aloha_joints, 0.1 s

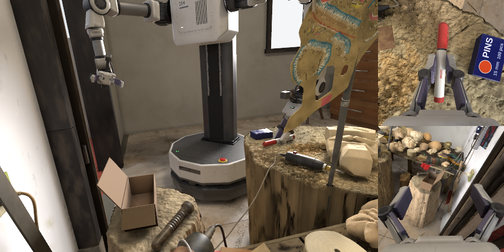R joints 96 13 98 112 -84 -19, 585 -147 325, 56 83 -9, 81 -51 29, 96. L joints 80 51 94 106 -50 -12, 371 477 100, 56 -33 -76, -52 -86 0, 16. Torso joints 537. Camera 1148 625 383, -79 -55 -29, -55 83 -7
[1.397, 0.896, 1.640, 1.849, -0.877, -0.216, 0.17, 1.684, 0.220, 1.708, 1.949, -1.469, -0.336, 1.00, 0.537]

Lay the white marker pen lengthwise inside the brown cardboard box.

[1.405, 0.903, 1.647, 1.847, -0.870, -0.221, 0.13, 1.684, 0.220, 1.708, 1.949, -1.470, -0.336, 1.00, 0.537]
